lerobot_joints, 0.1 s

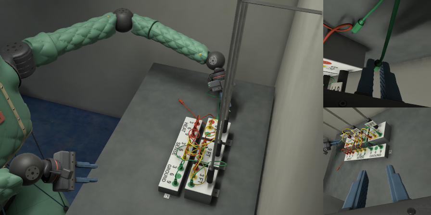R joints 134 72 -121 137 -99 36 68, 629 -204 308, 60 58 -55, 31 -81 -50, 31. L joints 90 61 -97 77 -56 48 123, 950 487 84, 45 -54 -71, 83 56 9, 11. Torso joints 509. Base. Camera 1032 -835 1249, -21 71 -68, 95 30 1
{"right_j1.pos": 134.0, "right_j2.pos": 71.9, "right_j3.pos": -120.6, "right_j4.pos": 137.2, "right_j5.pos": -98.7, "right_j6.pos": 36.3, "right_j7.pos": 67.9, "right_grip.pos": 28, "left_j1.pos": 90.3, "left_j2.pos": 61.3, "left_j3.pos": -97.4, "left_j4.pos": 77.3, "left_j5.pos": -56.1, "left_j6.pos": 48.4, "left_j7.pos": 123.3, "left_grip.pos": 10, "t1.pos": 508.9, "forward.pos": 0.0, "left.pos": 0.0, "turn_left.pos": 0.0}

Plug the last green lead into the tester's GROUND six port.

{"right_j1.pos": 134.3, "right_j2.pos": 71.8, "right_j3.pos": -120.8, "right_j4.pos": 137.2, "right_j5.pos": -98.6, "right_j6.pos": 36.3, "right_j7.pos": 67.9, "right_grip.pos": 28, "left_j1.pos": 94.1, "left_j2.pos": 63.7, "left_j3.pos": -97.8, "left_j4.pos": 79.2, "left_j5.pos": -57.6, "left_j6.pos": 51.0, "left_j7.pos": 119.7, "left_grip.pos": 0, "t1.pos": 508.3, "forward.pos": -0.1, "left.pos": 0.0, "turn_left.pos": 0.0}
